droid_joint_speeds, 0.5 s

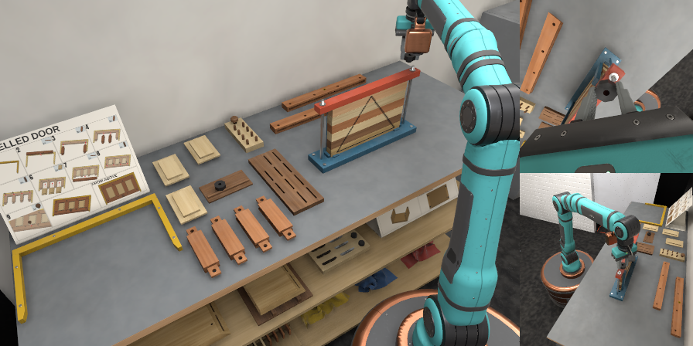R joints 20 8 76 0 95 -167, 696 -232 292, 0 0 -100, -54 -84 0, 34. Base. Camera -309 616 915, 72 -22 -66, -35 -93 -8

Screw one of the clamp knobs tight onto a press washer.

[0.02, 0.00, 0.01, 0.02, -0.01, -0.03, 1.00, 0.000, 0.000, 0.000]
